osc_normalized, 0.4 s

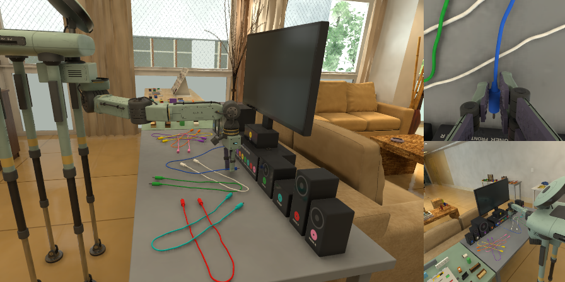R 804 -394 40, 6 1 -100, -11 99 0, 12. Base. Camera 482 -1355 487, 23 92 -32, 97 -23 4

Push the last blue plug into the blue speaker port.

[-0.012, 0.479, 0.214, -0.004, -0.004, -0.015, 1.00, 0.000, 0.000, 0.000]
